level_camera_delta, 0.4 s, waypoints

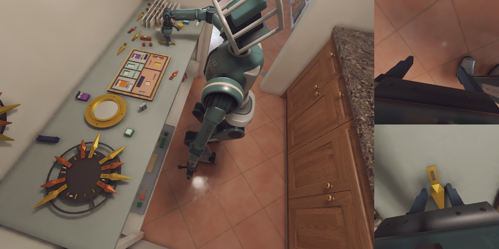R -104 851 1191, -1 100 0, -13 0 -99, 48. L 92 1369 309, 0 100 -1, 26 1 96, 110. Base. Camera 1664, 4 88 48, 100 -5 0

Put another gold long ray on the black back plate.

R500500500500500500475 L500500500 B500500500
